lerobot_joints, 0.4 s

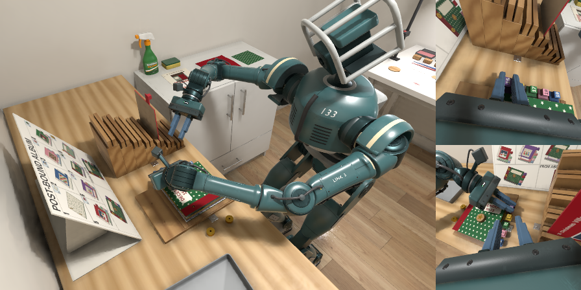R joints 63 64 -48 120 -107 58 18, 517 -198 144, 67 47 -58, 58 -82 0, 28. L joints 76 -2 -61 45 -83 62 -49, 608 -143 57, 9 -79 -61, -99 -12 0, 14. Torso joints 256. Base. Camera 774 486 749, -39 -63 -67, -86 51 2
{"right_j1.pos": 63.2, "right_j2.pos": 64.5, "right_j3.pos": -47.6, "right_j4.pos": 120.4, "right_j5.pos": -106.8, "right_j6.pos": 58.3, "right_j7.pos": 18.0, "right_grip.pos": 26, "left_j1.pos": 75.9, "left_j2.pos": -1.7, "left_j3.pos": -61.3, "left_j4.pos": 45.1, "left_j5.pos": -83.0, "left_j6.pos": 61.6, "left_j7.pos": -49.4, "left_grip.pos": 13, "t1.pos": 256.1, "forward.pos": 0.0, "left.pos": 0.0, "turn_left.pos": 0.0}

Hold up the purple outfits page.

{"right_j1.pos": 63.2, "right_j2.pos": 64.5, "right_j3.pos": -47.6, "right_j4.pos": 120.4, "right_j5.pos": -106.9, "right_j6.pos": 58.3, "right_j7.pos": 18.0, "right_grip.pos": 26, "left_j1.pos": 77.9, "left_j2.pos": -1.8, "left_j3.pos": -61.1, "left_j4.pos": 45.2, "left_j5.pos": -82.7, "left_j6.pos": 62.9, "left_j7.pos": -47.9, "left_grip.pos": 0, "t1.pos": 256.1, "forward.pos": 0.0, "left.pos": 0.0, "turn_left.pos": 0.0}
